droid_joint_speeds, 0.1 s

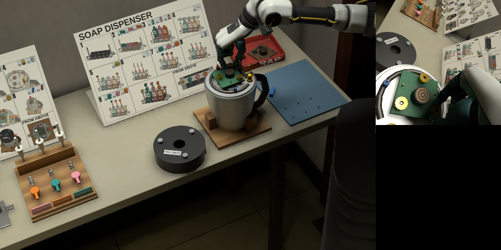R joints 1 53 112 55 -67 0, 446 -393 1003, -1 0 -100, 95 30 -1, 3, tips 14 35 123, 16 61 125, 7 44 66, -10 41 58, -21 40 53. Torso joints 452. Base. Camera 202 1000 2150, 19 -69 -70, -98 -20 -7

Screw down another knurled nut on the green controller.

[0.24, -0.98, 0.15, -1.77, -0.98, 1.46, 1.00, 0.000, 0.000, 0.000, 0.000, 0.000, 0.000, 0.000, 0.000, 0.000, 0.000, 0.000, 0.000, 0.000, 0.000, 0.000, 0.000, 0.000, 0.000, 0.00]
